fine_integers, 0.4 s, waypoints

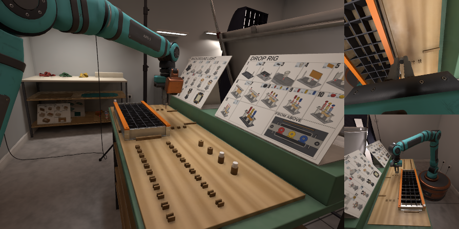R 738 361 119, 0 -1 -100, 98 -18 0, 12. Camera 314 -360 299, 52 81 -27, 85 -53 5
73791,36137,11858,24080,20110,-54,1209

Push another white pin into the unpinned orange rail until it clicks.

74492,52015,11809,24109,20151,13,0
